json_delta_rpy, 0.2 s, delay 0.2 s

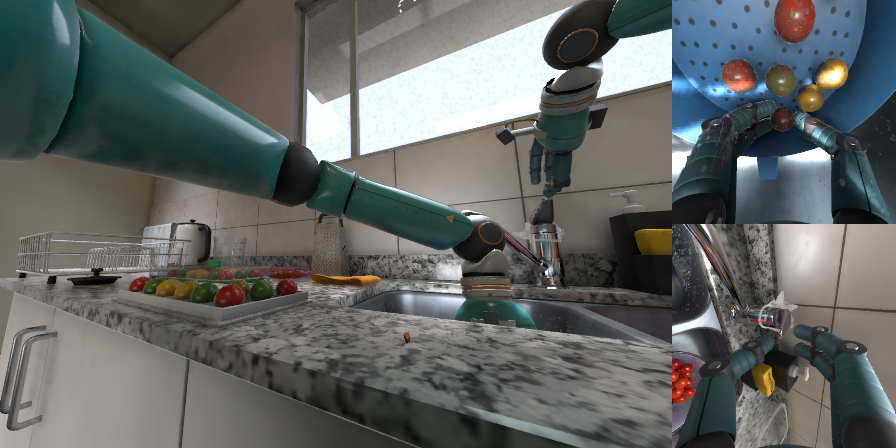R 717 -111 372, 82 0 -57, 57 -1 82, 21, tips 0 -20 145, 12 19 147, -12 19 147. L 529 4 28, -16 -7 -99, -6 -100 8, 20, tips 0 18 145, 12 -17 146, -12 -20 147. Base. Head 29 -9. Camera 165 41 229, 86 48 15, 49 -87 0

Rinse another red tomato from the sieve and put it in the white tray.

{"left": {"position": {"x": 18.6, "y": 4.4, "z": 20.7}, "rotation": {"roll": -4.3, "pitch": -4.5, "yaw": -2.3}, "grip": 0.04, "index": {"index_x": 0.0, "index_y": 1.1, "index_z": 0.2}, "middle": {"middle_x": 0.0, "middle_y": 1.0, "middle_z": -0.5}}}
